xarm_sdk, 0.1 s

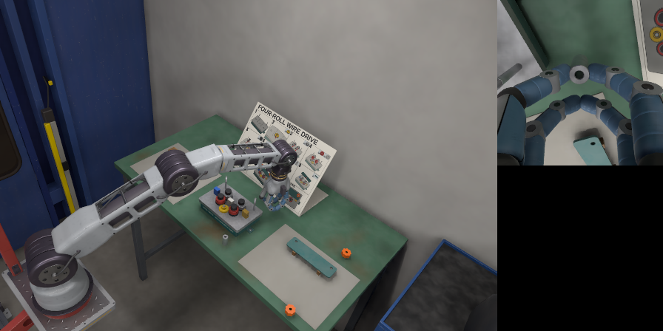R 1013 -236 71, 1 1 -100, 93 -37 0, 13, tips 18 -15 146, 18 14 146, -18 6 144, -18 -6 144. Base. Camera 125 -819 1156, 59 48 -65, 69 -72 9
arm.set_servo_cartesian([1012.9, -236.5, 71.2, 179.9, -0.6, 68.4])
arm.set_gripper_position(87)
arm.move_thumb(18.5, -14.7, 146.0)
arm.move_index(18.4, 14.3, 145.5)
arm.move_middle(-18.4, 5.6, 143.7)
arm.move_ring(-18.4, -5.5, 143.8)
base.move(0.0, 0.0, 0.0)

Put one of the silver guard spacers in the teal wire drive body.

arm.set_servo_cartesian([1007.6, -205.0, 101.8, 180.1, -0.6, 85.3])
arm.set_gripper_position(3)
arm.move_thumb(18.4, -2.8, 140.8)
arm.move_index(18.4, -3.6, 138.0)
arm.move_middle(-18.4, -6.3, 138.1)
arm.move_ring(-18.4, 6.3, 138.2)
base.move(0.0, -0.1, 0.0)
